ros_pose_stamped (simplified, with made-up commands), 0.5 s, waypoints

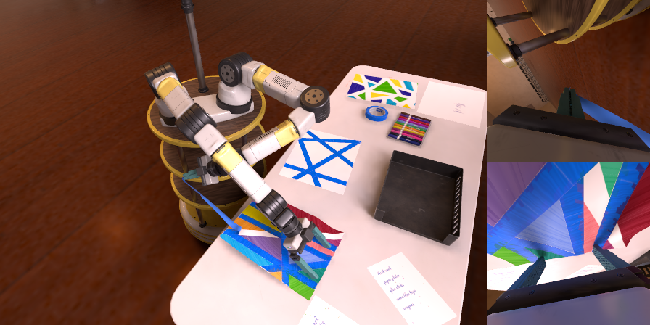R 820 275 18, 45 51 -73, -75 66 0, 110. L 390 -130 85, -40 -76 -51, 76 3 -65, 1. Camera 1220 3 929, -71 9 -70, 19 98 -7
right_pose: {position: {x: 0.8203, y: 0.2747, z: 0.0180}, orientation: {x: -0.383, y: 0.849, z: 0.151, w: 0.333}}
right_gripper: {position: 0.1100}
left_pose: {position: {x: 0.3903, y: -0.1303, z: 0.0850}, orientation: {x: 0.492, y: 0.715, z: -0.494, w: 0.057}}
left_gripper: {position: 0.0013}

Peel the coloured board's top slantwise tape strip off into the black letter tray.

right_pose: {position: {x: 0.8181, y: 0.2740, z: 0.0068}, orientation: {x: -0.386, y: 0.850, z: 0.147, w: 0.326}}
left_pose: {position: {x: 0.3433, y: -0.2217, z: 0.0892}, orientation: {x: 0.479, y: 0.697, z: -0.533, w: 0.038}}
left_gripper: {position: 0.0002}
